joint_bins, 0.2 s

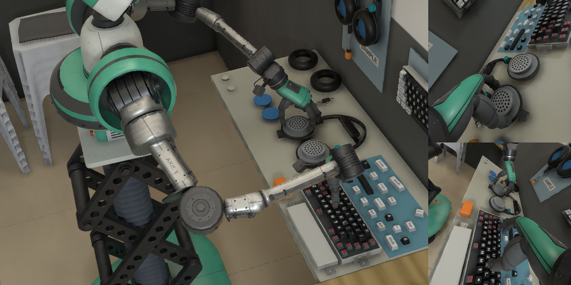R joints 18 56 -7 89 91 -83 -67, 446 -367 86, 1 0 -100, 34 94 0, 71, tips 15 4 124, 24 90 125, 6 90 125, -10 40 66, -21 39 59. L joints 69 27 -90 96 41 -53 47, 484 -39 33, 0 0 -100, -82 57 0, 69, tips 14 -5 124, 23 -88 125, 7 -88 124, -10 -43 56, -22 -42 51. Torso joints 327. Base. Camera -58 -1369 1249, 16 73 -66, 95 -29 -9

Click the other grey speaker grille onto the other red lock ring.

128 128 128 128 128 128 128 190 128 128 128 128 128 128 128 128 128 128 128 128 128 128 128 129 129 129 130 129 126 128 189 128 128 128 128 128 128 128 127 128 128 128 128 128 128 128 128 128 128 128
